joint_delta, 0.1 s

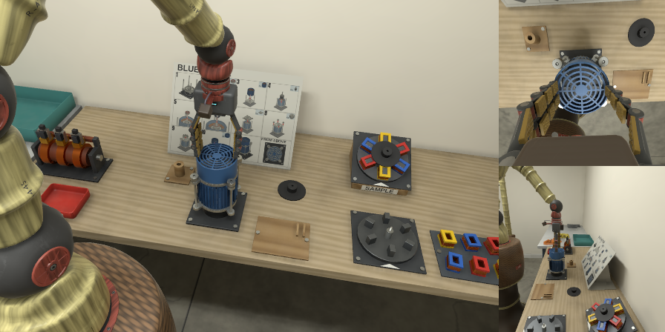R joints -3 3 33 101 0 43 -19, 524 26 1023, 0 0 -100, 37 -93 0, 84. Torso joints 264. Base. Camera -72 -399 1614, 66 36 -66, 51 -86 4

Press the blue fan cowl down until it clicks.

R500501502501500497500500 B500500500
